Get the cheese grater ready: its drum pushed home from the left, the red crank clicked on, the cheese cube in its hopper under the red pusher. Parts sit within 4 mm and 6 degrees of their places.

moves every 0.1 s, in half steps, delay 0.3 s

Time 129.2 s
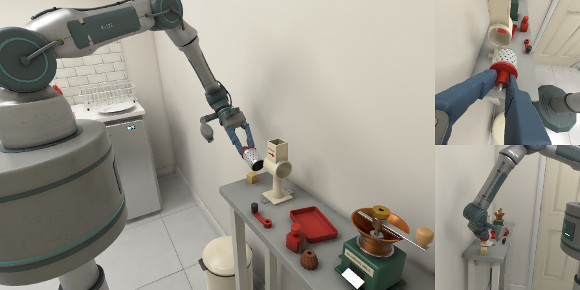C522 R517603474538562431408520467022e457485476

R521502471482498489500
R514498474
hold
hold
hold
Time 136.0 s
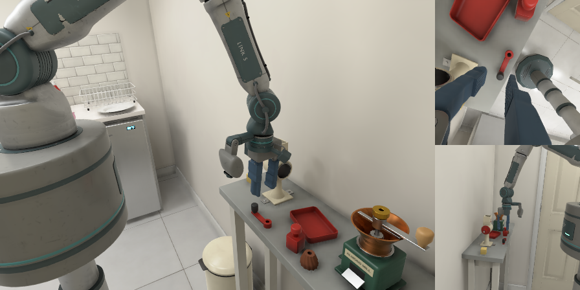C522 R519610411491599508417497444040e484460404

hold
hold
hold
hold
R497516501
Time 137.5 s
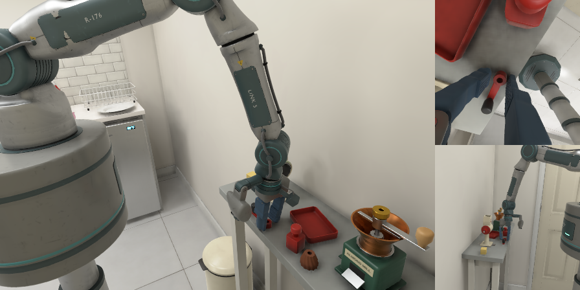C522 R520629407490599513417499444032e490478398

hold
hold
hold
R497494501
R497474501
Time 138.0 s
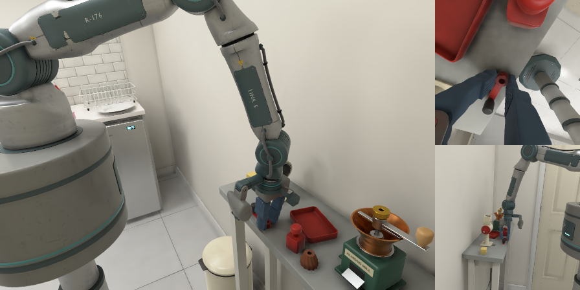C522 R520629407490599513417499444022e490478398

R499452502
R499440502
R496448502
R497468501500498500500
R497486501
hold
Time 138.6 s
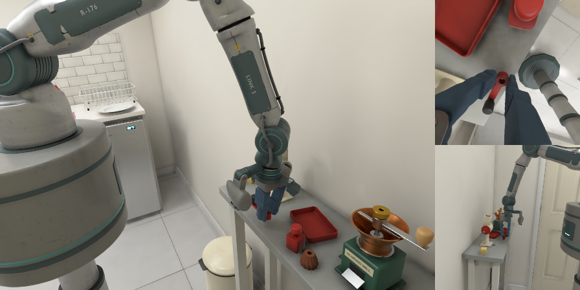C522 R520619407490599513417499444022e488469399

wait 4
R498496503
hold
hold
hold
R490468518489500498500
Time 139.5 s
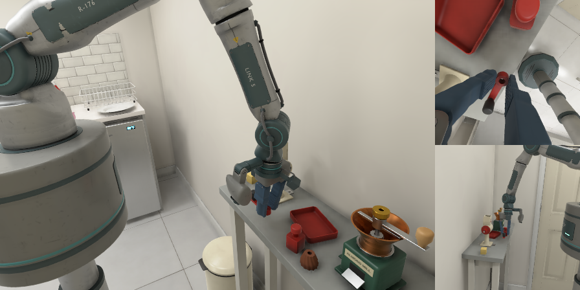C522 R520618408490599513418499443022e487468399

R486436539478500497500
R482414558469500496500
R480412566466500497500
R482416570464500493500
R484420571465502488500
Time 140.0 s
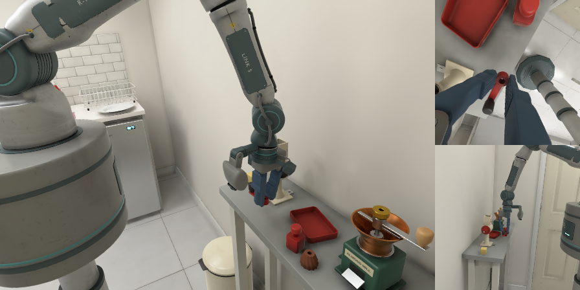C522 R519608414492600500417494444022e482458409

R486432575465504484500
R489442577466504482500
R492458578468504479500
R493470577470504476500
R497482572472504473500
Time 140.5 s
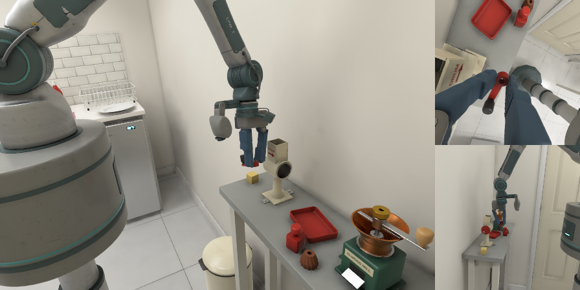C522 R516589432503595470415487449022e469446432

R500492564473504471500
R502500555473506472500
R503508546471506474500
R507514541472504473500
R511518535471504474500
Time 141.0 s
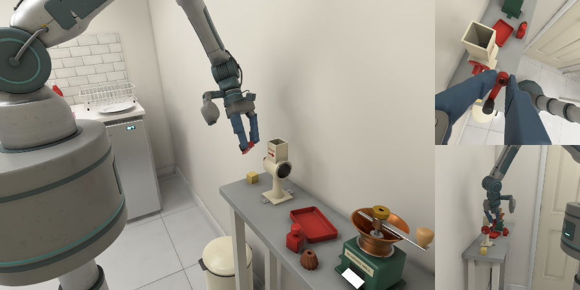C522 R516585450523582447411495454022e461452453

R512522530473504473500
R512524527472504474500
R512528522472504473500
R514530520469504474500
R515532518471502474500
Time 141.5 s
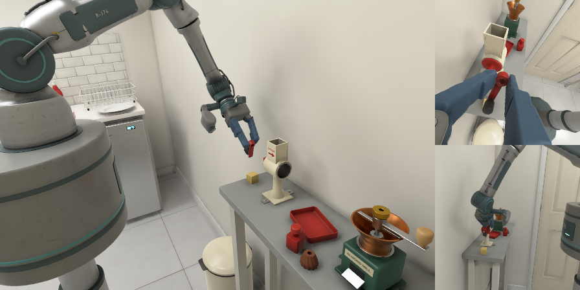C522 R519590460536559428409505459022e459472469

R514534516472502474500
R516534511472502474500
R518534504472504477500
R520526486480502482500
R520516471486500488500
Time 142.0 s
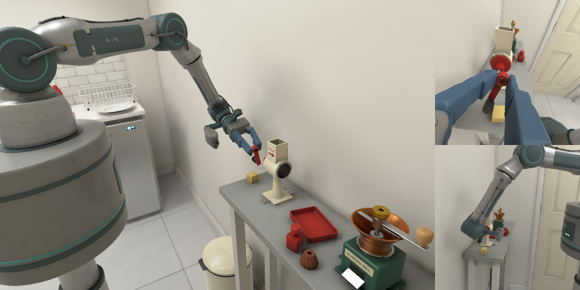C522 R523599465544530415410516459022e458503477

R515504473494500493500
hold
hold
hold
hold
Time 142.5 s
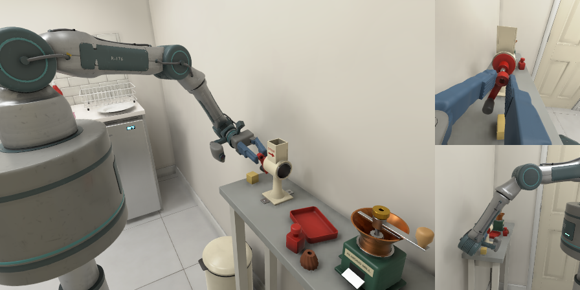C522 R527603462544516412411520459022e459518475

hold
R501498493
hold
hold
hold
R504494489500500496500
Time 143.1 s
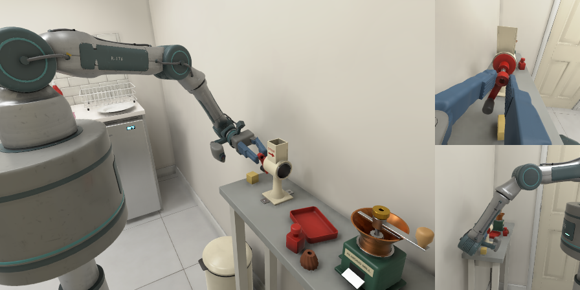C522 R527603462544516412411520459022e459518474

R509492481499500494500
R509494476500500496500
R507496478
R506496483
R505496484
R505496484
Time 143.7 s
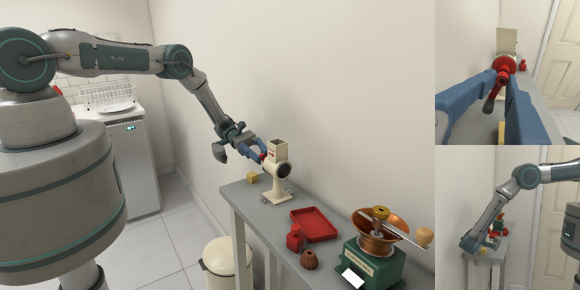C522 R529603459545515412412523459022e461517473

R505496481
R508496477
R510496472
hold
R508496477
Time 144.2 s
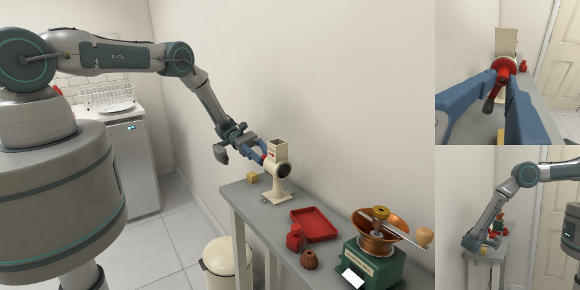C522 R530603457546515412412523458022e462516472

R503496489
R497496499
R496496505
R494496506
hold
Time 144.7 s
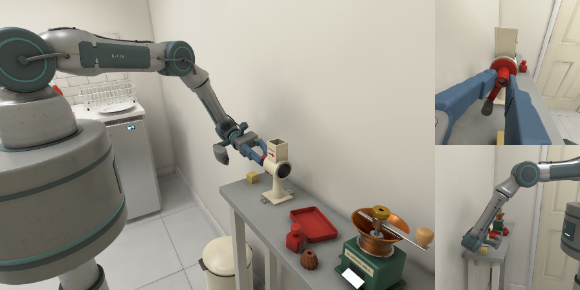C522 R530603456545515412412522459022e462516472

R496498502
hold
hold
hold
hold
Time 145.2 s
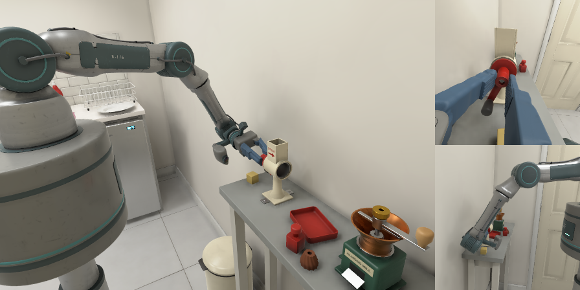C522 R530603457545515412412523459022e462517473

R502496492
R504496486
R504496486
hold
hold
R497498495500500500518
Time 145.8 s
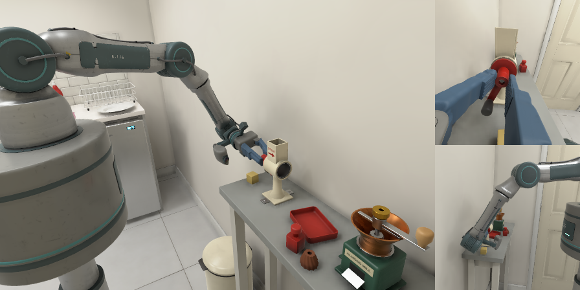C522 R530603456545515412412523459022e462516472

R494498494
hold
R496498497
hold
hold
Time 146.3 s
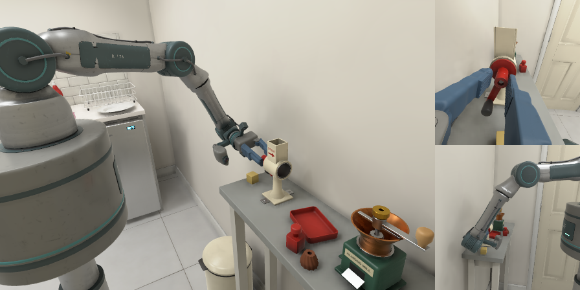C522 R530603455545515412412523459040e462516472

hold
hold
R486498521503500501500
R474500544507498505503
R465502550515494512500
R465504535524492520506
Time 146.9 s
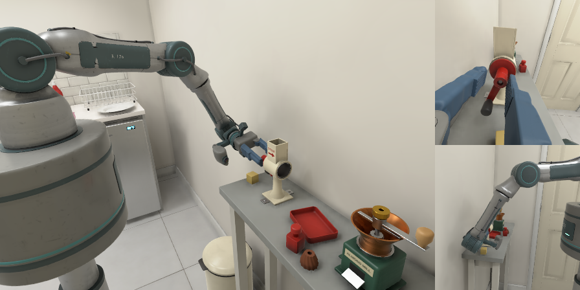C522 R529603457545515412412523459040e462516473

R468506520530492524500
R475506511532492526500
R478508506532492526500
R481508504531492526500
R485508503529492526500
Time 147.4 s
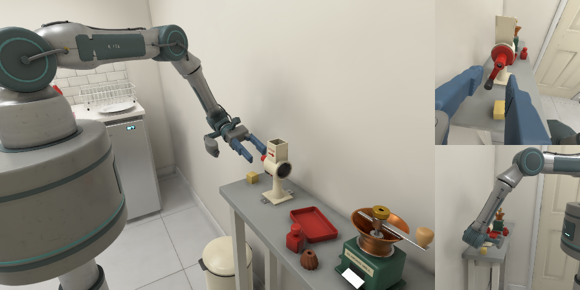C522 R521605466546539420411516457046e458500477

R489506501530490527503
R491506501531490527500
R493506501531490525500
R495506502530492525500
R496506503529492526500
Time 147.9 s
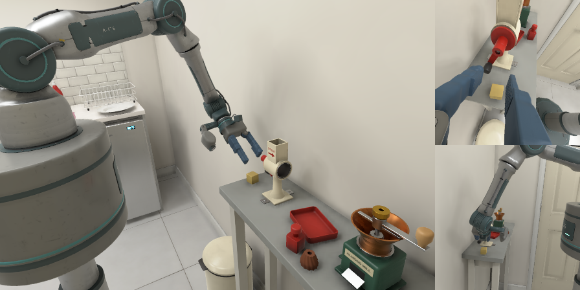C522 R517608467540568438413507452049e460481472

R496504503526492523500
R496502502522494517500
R497498501513496510500
hold
R498498499502500501500
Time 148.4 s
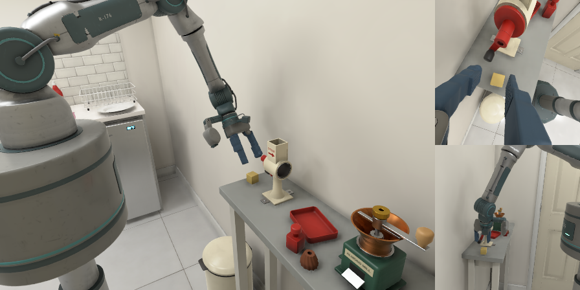C522 R516610468528587458416501446049e464471463

hold
hold
R499516494
R501534491
R502550489501500503500
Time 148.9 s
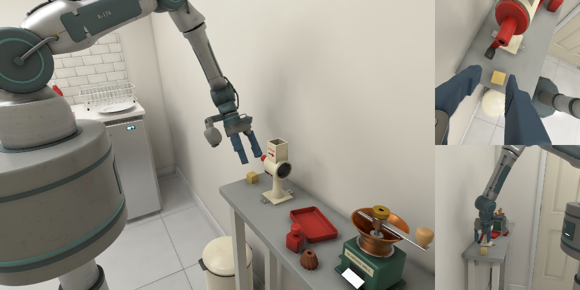C522 R516610468526588461416501446049e464470462

R504554490501500503496
R503548492
R500538496501500498491
R500518500
R502506501
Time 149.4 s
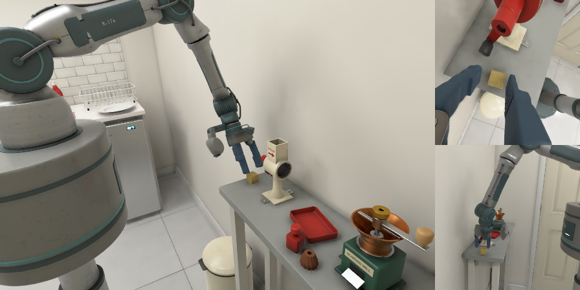C522 R517622466524589460416499446048e468480463

hold
hold
hold
R498498499500500500460
hold
hold
